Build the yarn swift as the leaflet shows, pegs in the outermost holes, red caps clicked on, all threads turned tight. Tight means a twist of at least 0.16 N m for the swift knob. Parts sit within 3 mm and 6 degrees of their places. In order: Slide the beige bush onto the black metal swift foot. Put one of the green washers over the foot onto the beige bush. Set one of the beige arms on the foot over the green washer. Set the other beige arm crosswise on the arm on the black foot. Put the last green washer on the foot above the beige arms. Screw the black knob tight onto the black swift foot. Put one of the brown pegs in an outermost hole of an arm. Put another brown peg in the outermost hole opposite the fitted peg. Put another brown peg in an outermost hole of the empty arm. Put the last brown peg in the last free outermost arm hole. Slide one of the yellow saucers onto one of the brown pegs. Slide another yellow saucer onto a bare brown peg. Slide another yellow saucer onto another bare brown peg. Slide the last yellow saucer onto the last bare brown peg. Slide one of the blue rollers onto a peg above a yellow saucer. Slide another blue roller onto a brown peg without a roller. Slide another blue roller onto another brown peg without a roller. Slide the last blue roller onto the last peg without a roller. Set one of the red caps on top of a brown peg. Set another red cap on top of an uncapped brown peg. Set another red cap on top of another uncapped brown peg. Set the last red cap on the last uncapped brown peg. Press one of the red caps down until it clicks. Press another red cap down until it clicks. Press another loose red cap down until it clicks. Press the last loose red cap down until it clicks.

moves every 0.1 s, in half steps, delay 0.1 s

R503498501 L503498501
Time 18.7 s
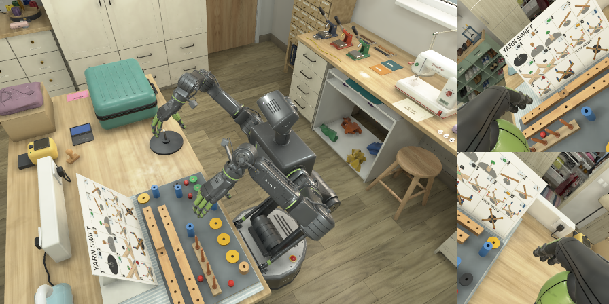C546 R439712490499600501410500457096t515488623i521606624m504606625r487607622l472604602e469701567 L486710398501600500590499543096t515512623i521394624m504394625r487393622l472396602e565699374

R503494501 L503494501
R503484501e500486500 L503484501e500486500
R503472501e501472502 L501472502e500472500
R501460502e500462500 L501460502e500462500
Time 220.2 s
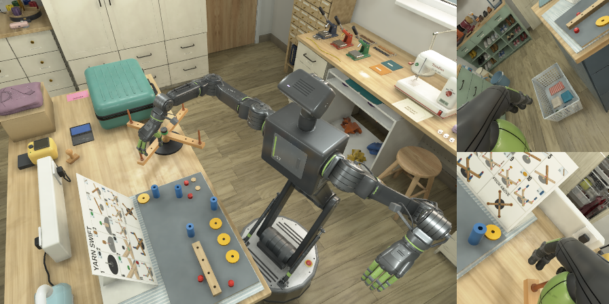C546 R413743490499600500427499431063t515508624i524586625m507586625r490540566l478539559e480707567 L617732351501600500586499552096t515512623i521394624m504394625r487393622l472396602e676733401

R479548407500478500500
R480550409500478500500
R480550409500478500500
R481550411500478500500e455502426 Le499500498
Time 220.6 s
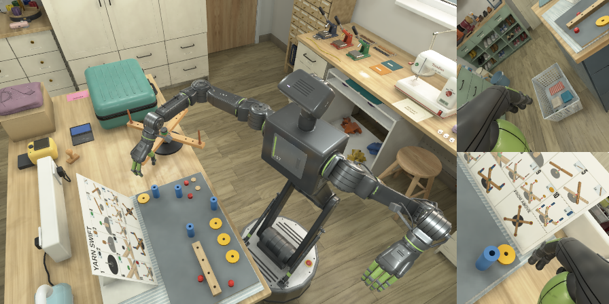C546 R408755466500600500442500419063t515508624i524586625m507586625r490540566l478539559e465707549 L617732351501600500586499552096t515512623i521394624m504394625r487393622l472396602e676733401

R483550417498480501500e463504427
R483546426498484501500
R490542448500488500500
R494532471500492500500
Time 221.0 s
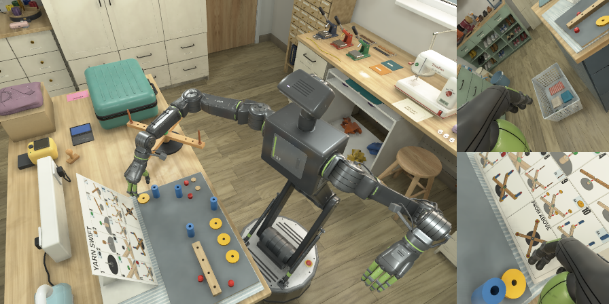C546 R405765450501600501453501412063t515508624i524586625m507586625r490540566l478539559e458709534 L617732351501600500586499552096t515512623i521394624m504394625r487393622l472396602e676733401

R498516489
R499502498
R501498502
hold
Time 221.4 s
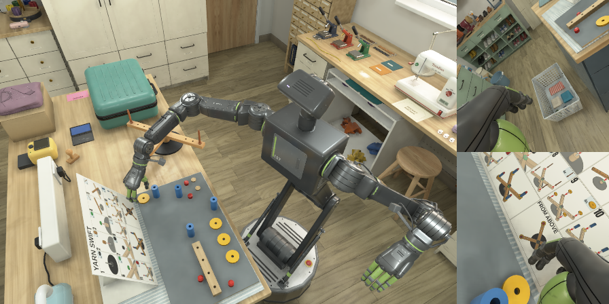C546 R404768449500600500454501411063t515508624i524586625m507586625r490540566l478539559e457710532 L617732351501600500586499552096t515512623i521394624m504394625r487393622l472396602e676733401

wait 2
R502498503
hold
R502498503
hold
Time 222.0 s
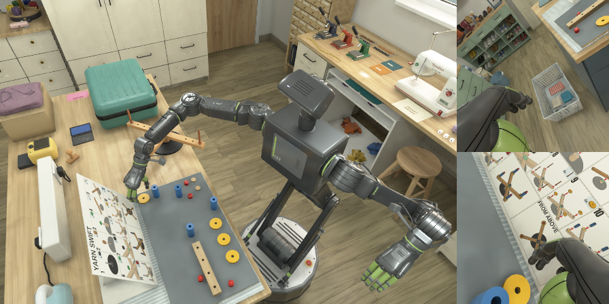C546 R404768449500600500454501411063t515508624i524586625m507586625r490540566l478539559e457710532 L617732351501600500586499552096t515512623i521394624m504394625r487393622l472396602e676733401

hold
hold
R501510502
R500524504
R500530504
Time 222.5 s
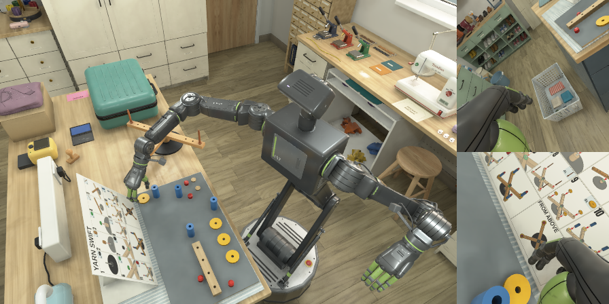C546 R404769449500600500454501411063t515508624i524586625m507586625r490540566l478539559e457710532 L617732351501600500586499552096t515512623i521394624m504394625r487393622l472396602e676733401

R501530502498500501500
R501526502
R501518502
hold
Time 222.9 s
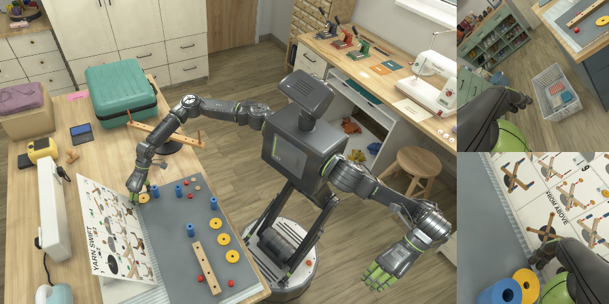C546 R404775450500600500454500411063t515508624i524586625m507586625r490540566l478539559e457712532 L617732351501600500586499552096t515512623i521394624m504394625r487393622l472396602e676733401

hold
R501506502t500506500i500493500m500494500
R500510500t500512500i500487500m500488500
R501510502t500512500i500487500m500488500
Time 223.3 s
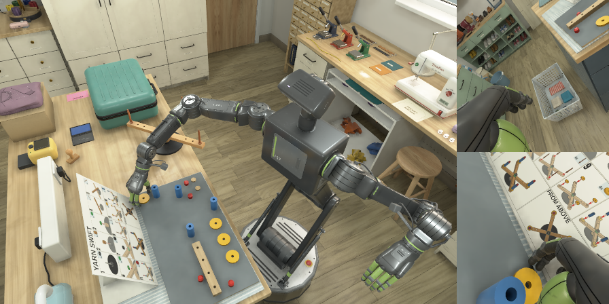C546 R404776450500600499454499411059t515509624i524584625m507582625r490540566l478539559e457713532 L617732351501600500586499552096t515512623i521394624m504394625r487393622l472396602e676733401

Rt500512500i500488500m500499500
Rt500506500i500499500m500501500
Rt501503499i500499499m500497499r500500499
Rt501504499m500496499r500500497l501500498
R500508504i499497500m500495499
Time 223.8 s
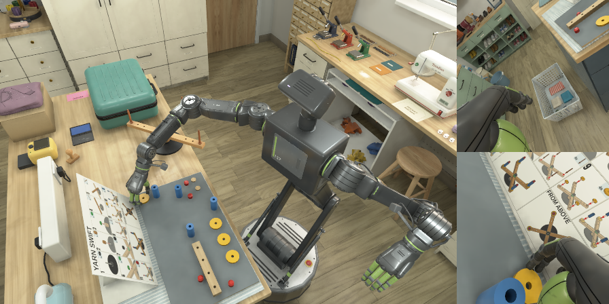C546 R404776449500600499454499411048t515515624i524575625m506580625r490540565l479539559e457713532 L617732351501600500586499552096t515512623i521394624m504394625r487393622l472396602e676733401

R501490506r500500497l501500497
R499468510502502499500r500500497
R493442523500508500500t500505500i500496500m500495500r500500497l500500498
R490428537500514500500i500495500l500500498e510470532
